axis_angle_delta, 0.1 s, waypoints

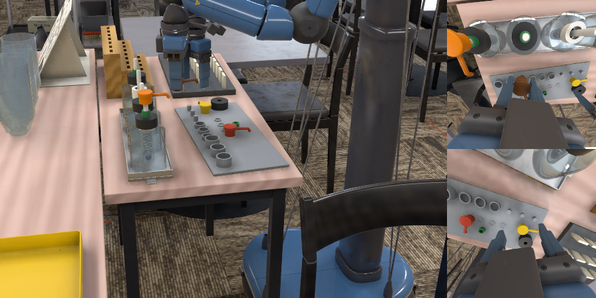R 401 -97 117, 0 1 -100, 54 -84 -1, 71. L 478 116 189, 0 0 -100, -26 -97 1, 33. Base. Camera 664 1560 697, -19 -88 -43, -98 20 1

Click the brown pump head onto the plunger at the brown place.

right position: -6.9 -4.2 -3.4; rotation: -0.07 -0.02 1.00 6.3
left position: 7.2 -1.1 2.6; rotation: 0.00 -0.01 -1.00 12.8; gripper: 2.4
base: 0.0 0.0 0.0
